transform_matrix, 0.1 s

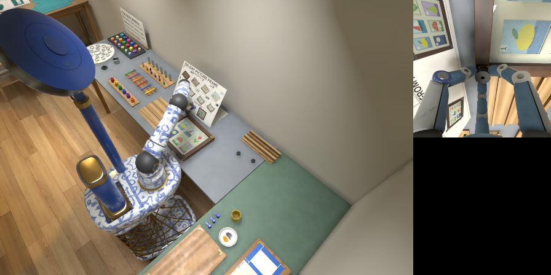R 509 383 877, -1 0 -100, -92 39 1, 25, tips 0 -20 147, 18 11 147, -18 11 147. Base. Camera -55 -665 2186, 34 48 -81, 82 -57 0
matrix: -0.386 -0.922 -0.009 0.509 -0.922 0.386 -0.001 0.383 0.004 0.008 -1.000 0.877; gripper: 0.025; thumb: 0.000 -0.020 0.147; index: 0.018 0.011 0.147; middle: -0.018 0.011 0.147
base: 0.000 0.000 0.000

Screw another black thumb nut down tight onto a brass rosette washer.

matrix: -0.309 -0.951 -0.009 0.509 -0.951 0.309 0.000 0.384 0.002 0.008 -1.000 0.878; gripper: 0.010; thumb: 0.000 -0.020 0.145; index: 0.017 0.010 0.146; middle: -0.016 0.009 0.146
